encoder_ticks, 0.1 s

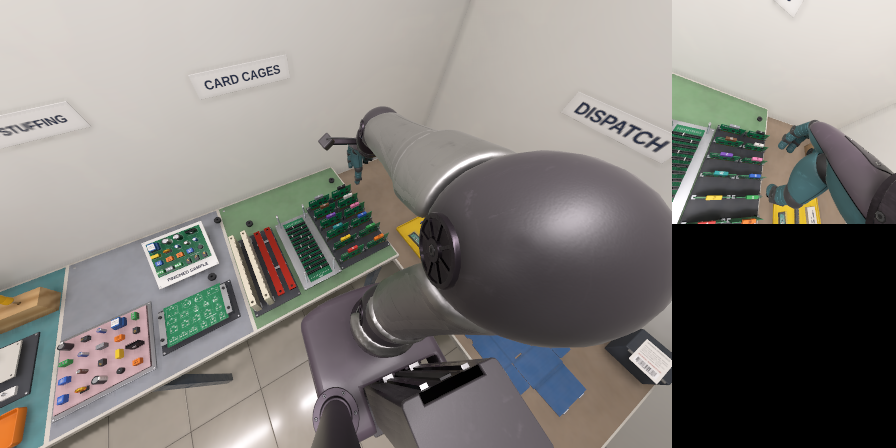R joints 22 -6 5 120 4 30 -6, 445 -91 364, -1 0 -100, 97 -23 -1, 55, tips 15 11 124, 24 79 126, 6 83 125, -10 40 66, -21 39 60. Torso joints 807. Base. Camera 7 130 824, 52 -19 -83, -34 -94 0
2296,1980,2107,3412,2098,2386,1978,55,15,11,124,24,79,126,6,83,125,-10,40,66,-21,39,60,807,0,0,2048

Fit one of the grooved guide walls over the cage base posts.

2324,1983,2288,3471,1795,2354,2465,36,15,21,124,24,68,126,6,71,125,-10,41,66,-21,39,60,807,0,0,2048
